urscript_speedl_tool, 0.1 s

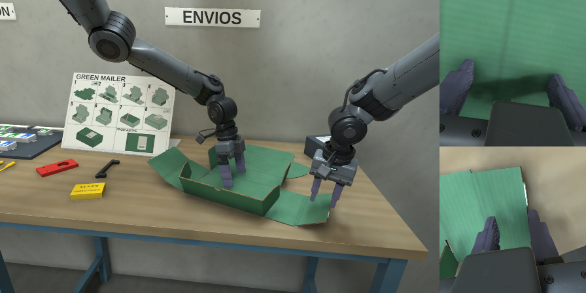R 277 385 606, -1 99 16, 89 8 -44, 38. L 61 417 772, 22 97 -11, -44 0 -90, 94. Base. Camera 435, 1 38 92, 100 -3 0

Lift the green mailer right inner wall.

speedl(in_tool([0.006, -0.048, -0.045, 0.00, 0.00, 0.00]), a=5) # right
rq_move(157) # right
speedl(in_tool([0.000, 0.000, 0.000, 0.00, 0.00, 0.00]), a=5) # left
rq_move(1) # left
set_base([0.000, 0.000, 0.00])
